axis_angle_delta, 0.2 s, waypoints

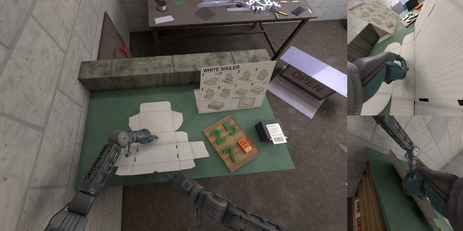R 223 -16 988, 20 19 -96, 68 68 28, 0, tips 33 78 94, 29 112 121, 6 40 64, -10 38 59. L 451 137 872, -2 2 -100, -44 90 3, 0, tips 33 -78 94, 29 -111 121, 6 -40 64, -10 -38 59. Base. Head -5 66. Camera 219 -5 1738, 41 -4 -91, -9 -100 0

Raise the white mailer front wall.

right position: 5.1 0.0 4.0; rotation: -0.31 0.59 -0.74 0.5; thumb: 0.0 0.0 0.0; index: -0.2 0.2 -0.1; middle: 0.0 0.0 0.0; ring: 0.0 0.0 0.0
left position: -0.5 0.5 -1.2; rotation: 0.93 0.36 0.01 3.5; thumb: 0.0 0.0 0.0; index: -0.3 1.5 0.4; middle: 0.0 0.0 0.0; ring: 0.0 0.0 0.0
base: 0.0 0.0 0.0
